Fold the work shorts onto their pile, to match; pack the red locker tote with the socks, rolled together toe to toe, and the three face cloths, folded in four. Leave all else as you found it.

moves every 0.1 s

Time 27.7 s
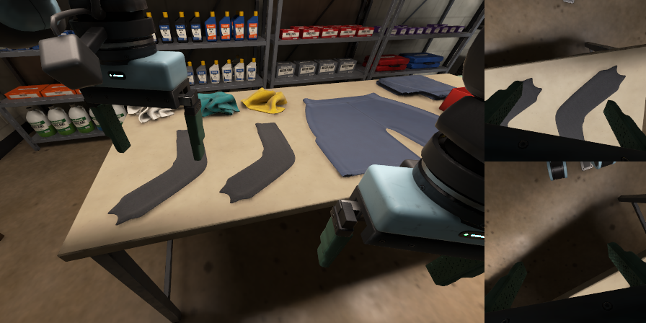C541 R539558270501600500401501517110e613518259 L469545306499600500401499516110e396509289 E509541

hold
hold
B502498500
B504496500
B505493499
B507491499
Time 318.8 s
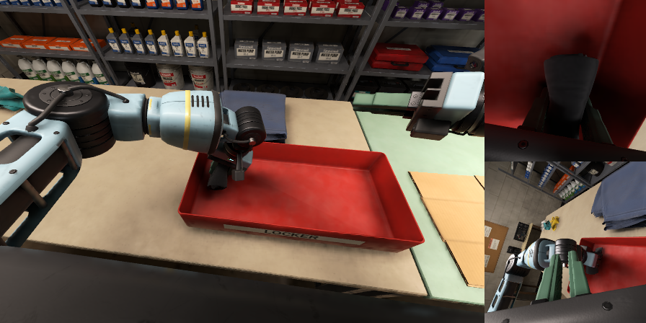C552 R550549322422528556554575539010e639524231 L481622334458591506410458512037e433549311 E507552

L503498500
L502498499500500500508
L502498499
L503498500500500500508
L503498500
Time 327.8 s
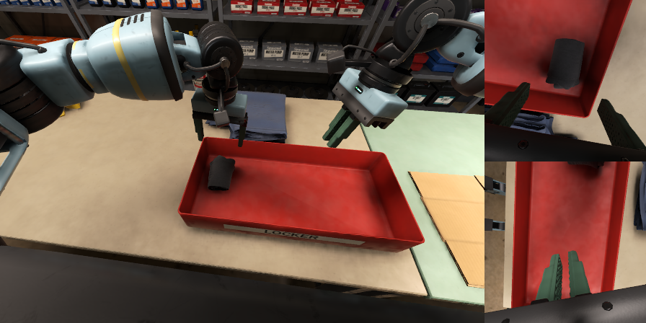C552 R548573320476597494481501598010e616528271 L486589337491600502401491513092e418535309 E507552

R516505515509487490500e496501504
R514503514508489490500e497501503
R513501512507491491500e497502503
R511500510505492492500e497502503
R510500509504493493500e497502503
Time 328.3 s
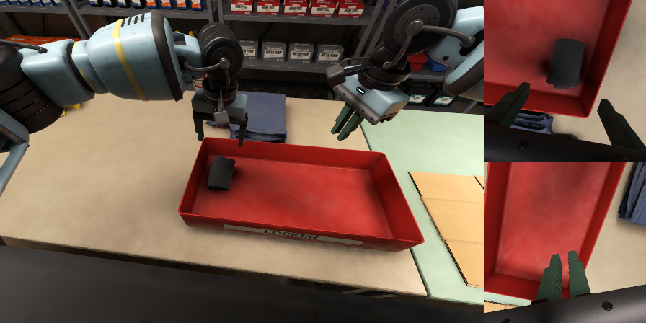C552 R556574327494600504461494592010e614529273 L486589337491600501401491513092e418535309 E507552

R508501508504494494500
R506499506503496496500
R504500504502497497500
R503500503501498498500
hold
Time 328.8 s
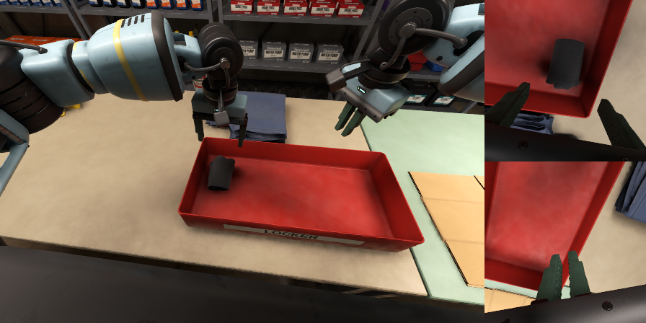C552 R559574330501600508454493589010e614529273 L486589337491600501401491513092e418535309 E507552

hold
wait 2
B500502500
B500504500
B501505500
B501507500
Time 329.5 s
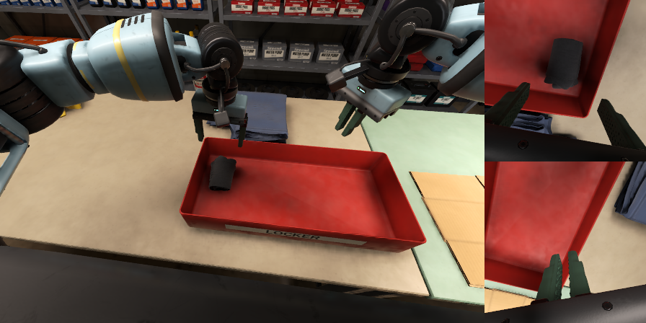C552 R559574330501600508454493589010e613529274 L486589337491600501401491513092e418535309 E507552

B501509500
B502510500
B502511500
B502513500
B502515500
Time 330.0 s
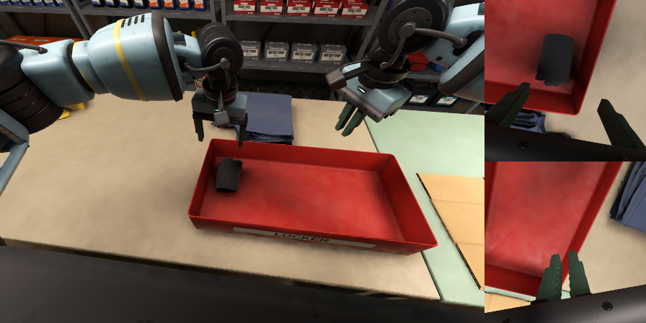C552 R559574330501600508454493589010e614529273 L486589337491600501401491513092e418535309 E507552

B502517500
B502519500
B503520500
B503521500
B503522500
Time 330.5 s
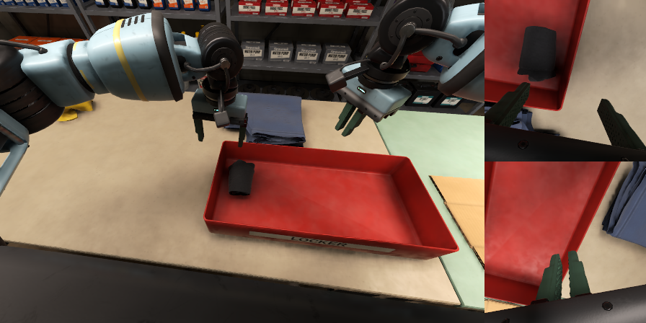C552 R559574330501600508454493589010e614529273 L486589337491600501401491513092e418535309 E507552

B504524500
B504525500
B504527500
B504528500
B504529500
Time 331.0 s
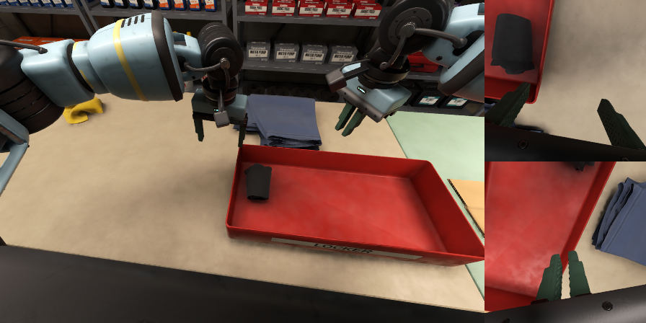C552 R559574330501600508454493589010e614529273 L486589337491600501401491513092e418535309 E507552

B504530501
B504532501
B505533500
B505534500
B505535500
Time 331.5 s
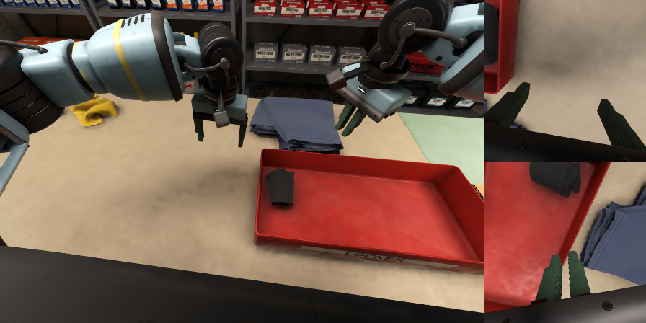C552 R559574330501600508454493589010e612529274 L486589337491600501401491513092e416535310 E507552

B505536500
B505536500
B505537500
B505538500
B505539500
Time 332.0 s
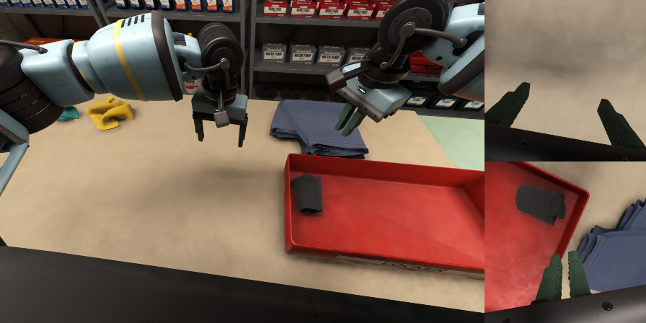C552 R559574330501600508454493589010e614529273 L486589337491600501401491513092e418535309 E507552

B506539500
B506540500
B506540500
B506541500
B506541500
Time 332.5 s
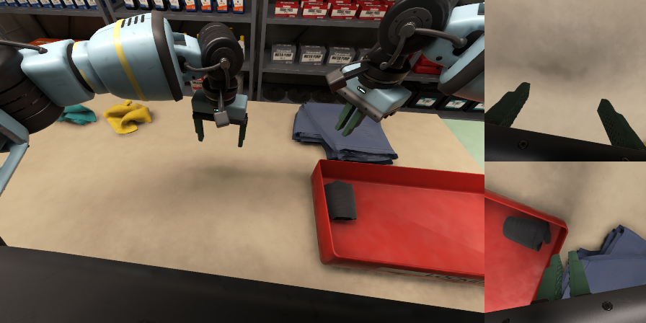C552 R559574330501600508454493589010e614529273 L486589337491600501401491513092e418535309 E507552

B505541500
B505541501
B506542501
B506542500
B506542500
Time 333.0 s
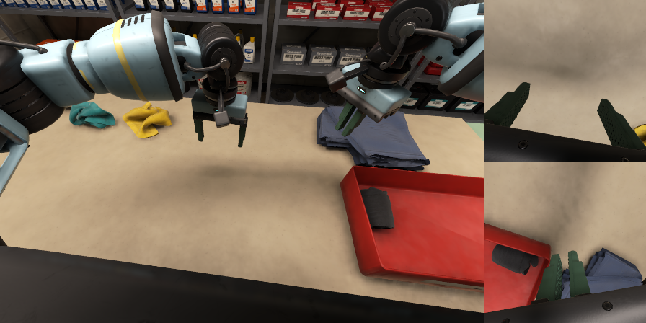C552 R559574330501600508454493589010e614529273 L486589337491600501401491513092e418535309 E507552

B506541500
B506541500
B506541500
B506541500
B506541500
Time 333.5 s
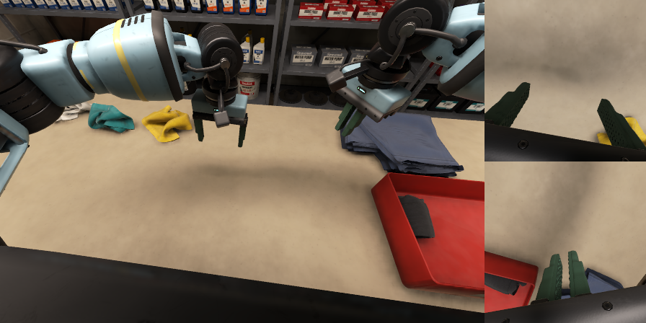C552 R559574330501600508454493589010e614529273 L486589337491600501401491513092e418535309 E507552

B506540500
B505539500
B505539500
B505539500
B506538500
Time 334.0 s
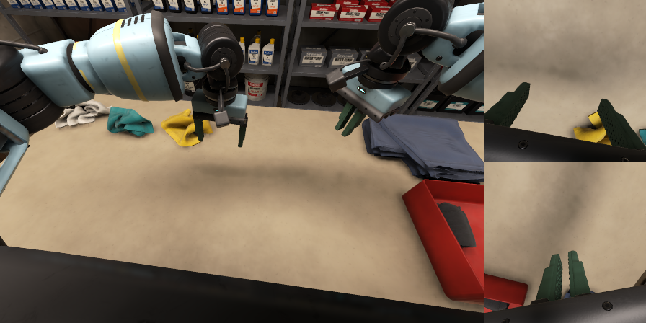C552 R559574330501600508454493589010e612529274 L486589337491600501401491513092e416535310 E507552

B506537500
B505536500
B504535501
B505534501
B505533500
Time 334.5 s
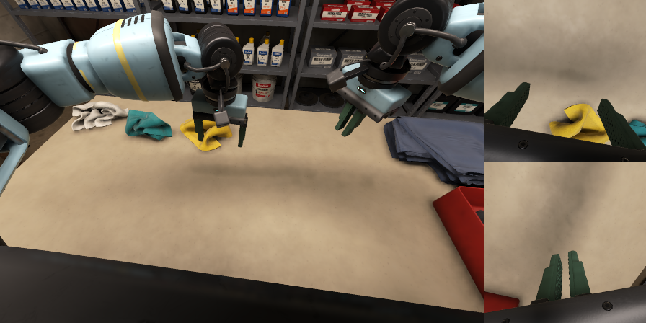C552 R559574330501600508454493589010e612529274 L486589337491600501401491513092e416535310 E507552

B505532500
B504531500
B504530500
B504529500
B504528500
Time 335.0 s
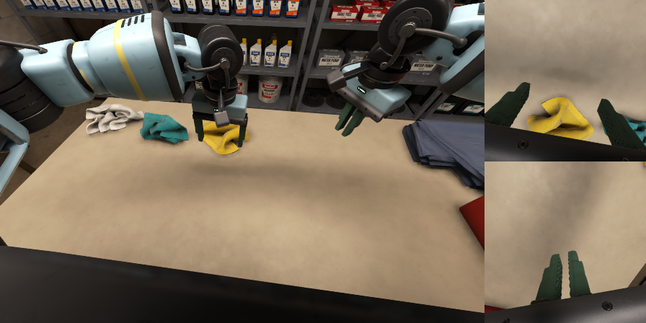C552 R559574330501600508454493589010e612529274 L486589337491600501401491513092e417535310 E507552

B504527500
B504525500
B503523500
B503522500
B503521500
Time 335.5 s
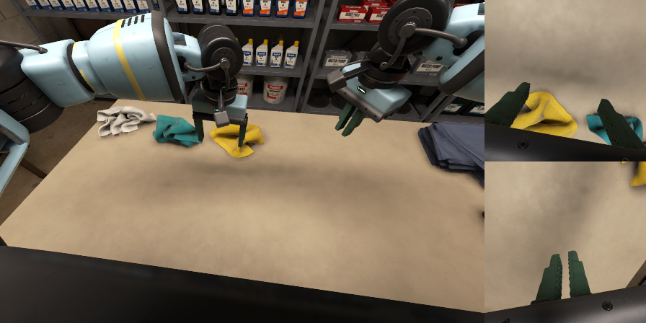C552 R559574330501600508454493589010e614529273 L486589337491600501401491513092e418535309 E507552

B503519500
B502517500
B502516500
B502515500
B502513500
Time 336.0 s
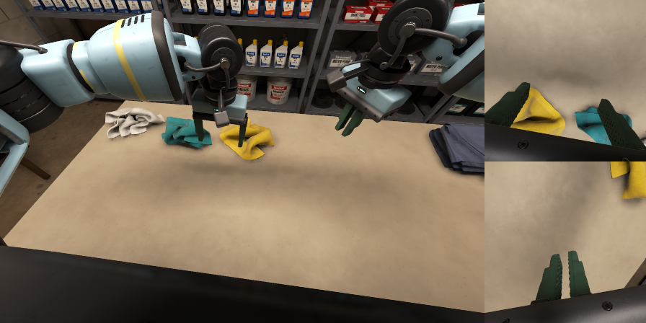C552 R559574330501600508454493589010e614529274 L486589337491600501401491513092e418535309 E507552

B502511500
B501509500
B501508500
B501506500
B501504500
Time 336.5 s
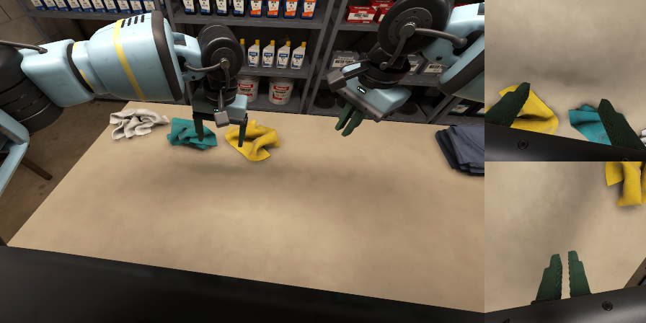C552 R559574330501600508454493589010e613529274 L486589337491600501401491513092e418535309 E507552

B500503500
hold
hold
hold
hold
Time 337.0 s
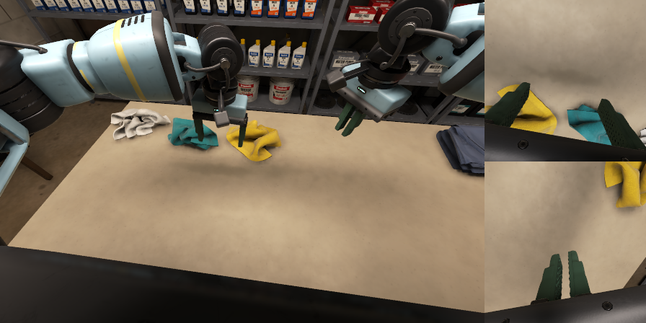C552 R559574330501600508454493589010e614529274 L486589337491600501401491513092e418535309 E507552

E499498
E497481
E493453
E488424
E486410
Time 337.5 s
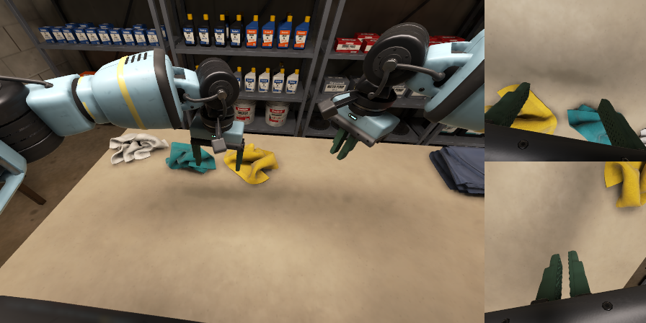C543 R557577330501600508452493587010e613532274 L483592334491600501401491511092e416539305 E506543

E487417
E491445
hold
hold
hold
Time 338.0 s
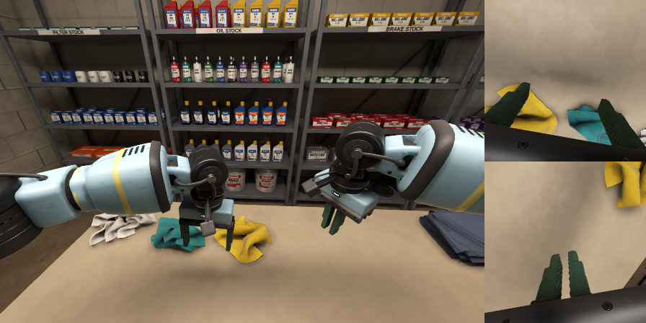C526 R552584330500600508448493585010e610539277 L478599331491600501401491507092e413545299 E503526

hold
hold
hold
R494504503 L500500509501500499496
R487508506500499501506 L500501520503500499489
R479514510500498501500 L501503532504500498500
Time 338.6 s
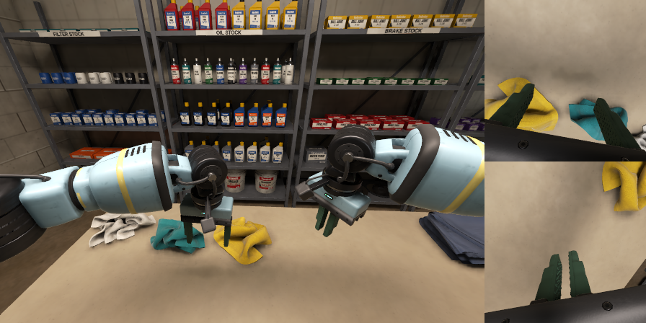C526 R548586332499600508447493585016e608539279 L478599337492600503401492506081e413545300 E503526

R474518513501497502511 L502504540505500497490
R470523515501496502500 L501507545506501497500
R469527516501496502505 L501509547508501497491
R469529516501497502500 L501512546508500497500
R470530515501497503505 L501514544508500496491
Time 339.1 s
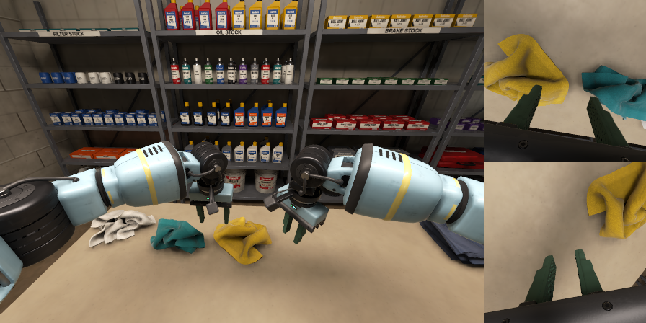C526 R532600340495599509442490581032e596546287 L479604361498599515400497506055e421549301 E503526

R471531515501497503500 L501516541508501496500
R473532514501497502500 L501518538508501496491
R475534514 L502523535507502495500
R477535513 L502529532506502494495
R481533511 L501531526505502495500
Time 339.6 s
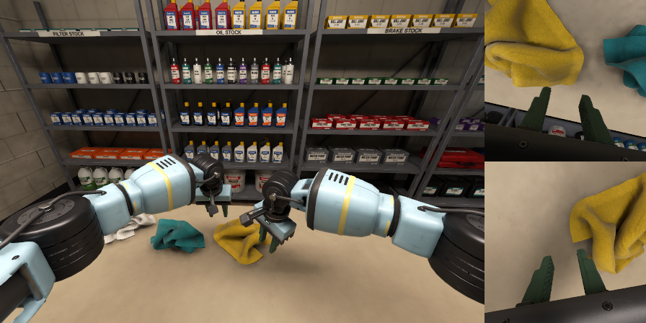C526 R519618348493599510440488579032e582556292 L480616379507596525401505509039e431557302 E503526

R486528509 L501529520505502496497
R490521507 L502523514504502497500
R493515505 L501517510502501498500
R496508502 L501509505
hold
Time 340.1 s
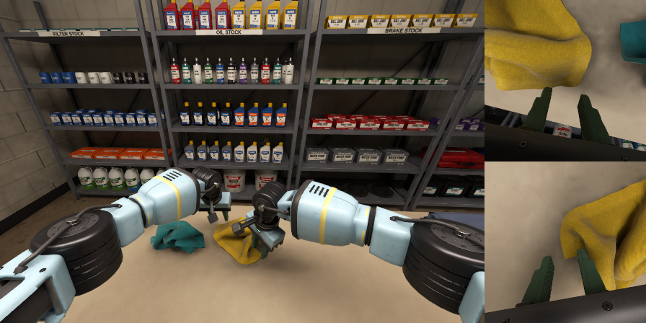C526 R515627351493599510440488579032e574562293 L480626385512595529401508512036e437563302 E503526

L500500500501500500500
hold
L500500500
R500500501
R501503501 L500502500
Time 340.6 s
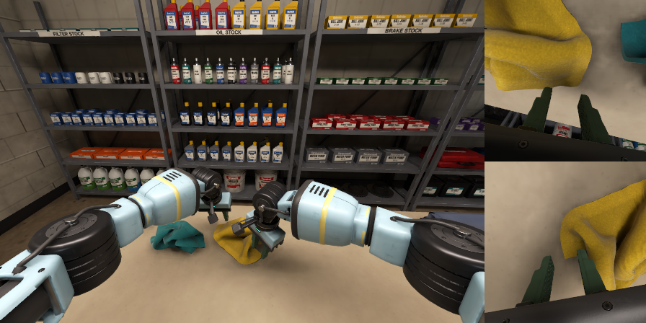C526 R515627351493599510440488579032e574562293 L480626385512595530401508512036e436564302 E503526

R501507501 L500504501500501500500
R501510502500499500500 L499507501
R501512503 L499508501500502500500
R501512504500499500500 L499511500500502500500
R501511504 L500513500
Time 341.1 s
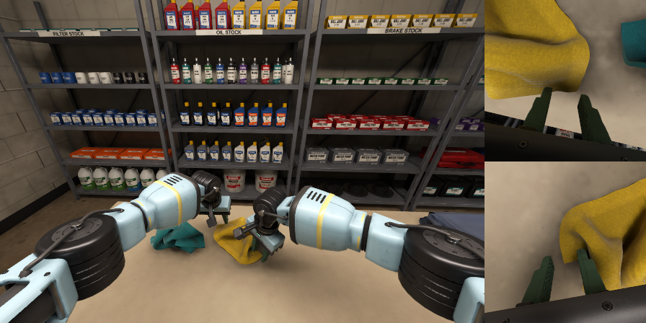C526 R516632352493599510439488578032e573565293 L480629385512595529401508514036e438566301 E503526

R499508505 L500513500500501500500
R497506505 L500512500
R496503504 L500509500
R497502503 L500506501
L500503501
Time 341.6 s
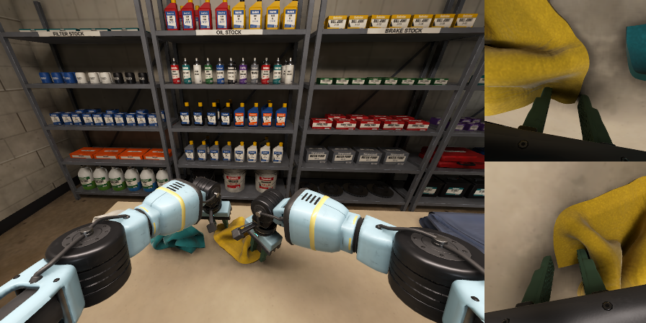C526 R515635354493599510439488578032e569566293 L480635385513595529402508515036e440568301 E503526

hold
hold
hold
R500502500 L500502500
R500503500 L500504500
R500504500 L500504500
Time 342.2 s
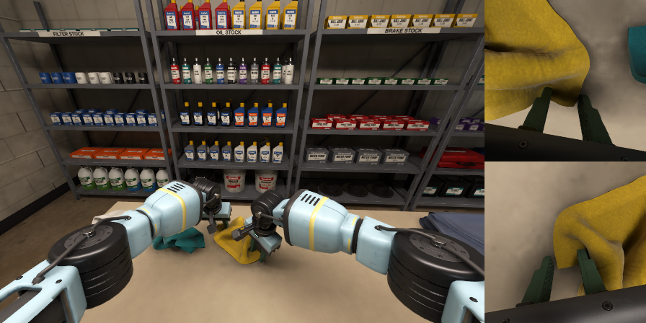C526 R514636354493599510439488578032e569567293 L480636385513595529402508515036e441569301 E503526

R499504500 L500504500
R499504500 L500505500
R500504500 L500506500
hold
hold
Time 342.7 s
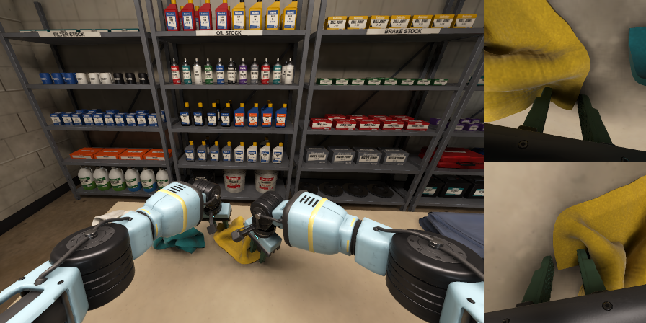C526 R514637355493599510439488578032e568568293 L480636386513595530402509515036e442570301 E503526

R499504501500500500493 L501506500500500500495
R499504502500500500491 L502505499500500500490
R498504503500500501496 L503505499
R498503504500500501492 L500506500499500501492
R497503504 L501506500
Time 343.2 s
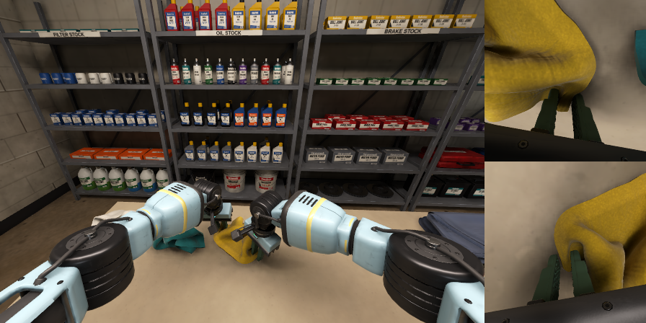C526 R514637355493599509439488578016e567568293 L481636386514594530402510516020e442570301 E503526

R498503504501500500497 L501506500499500501494
R498503503 L501506500
R498503503500499500495 L503506499500500501494
R499503503 L503506499
R499503502500500500497 L503506499499500501494
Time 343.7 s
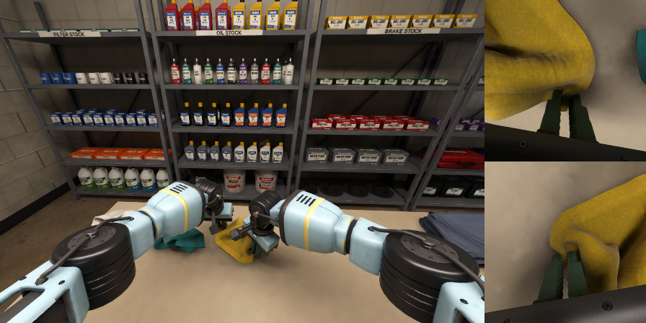C526 R513637356492599510438487578004e566568294 L482636386513594530402509515008e442569301 E503526

R499503502 L504506499499500500494
R499504502 L503506500
R499504503 L503506500
L503506499
R500504502499500500490
